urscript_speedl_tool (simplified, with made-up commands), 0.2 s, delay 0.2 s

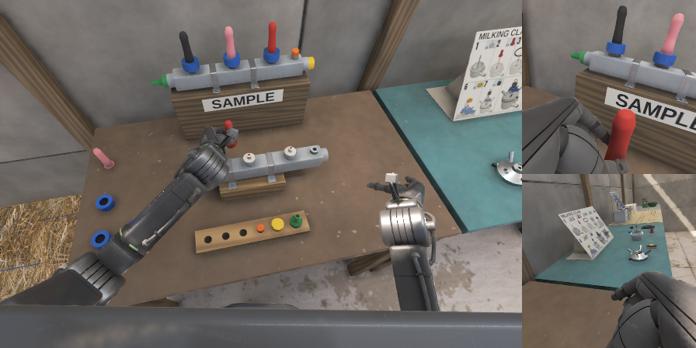R 316 525 305, -15 67 73, 98 0 19, 60, tips 13 -11 103, 13 88 104, 5 37 62, -9 33 55, -18 32 51. L -87 518 444, 50 65 57, 75 0 -66, 8, tips 14 -24 104, 13 -51 105, 5 -38 52, -9 -35 47, -18 -35 43. Base. Head 1 58. Camera 710, 0 85 53, 100 0 0

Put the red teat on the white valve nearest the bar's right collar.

right: speedl(in_tool([0.000, 0.000, 0.000, 0.00, 0.00, 0.00]), a=5)
right: rq_move(66)
right: set_thumb([0.000, 0.000, 0.000])
right: set_index([0.000, 0.000, 0.000])
right: set_middle([0.000, 0.000, 0.000])
right: set_ring([0.000, 0.000, 0.000])
right: set_little([0.000, 0.000, 0.000])
left: speedl(in_tool([0.107, 0.168, 0.121, -0.29, -0.02, 0.26]), a=5)
left: rq_move(255)
left: set_thumb([0.000, 0.000, 0.000])
left: set_index([0.000, 0.000, 0.000])
left: set_middle([0.000, 0.000, 0.000])
left: set_ring([0.000, 0.000, 0.000])
left: set_little([0.000, 0.000, 0.000])
set_base([0.000, 0.000, 0.00])
set_head([0.00, 0.00])
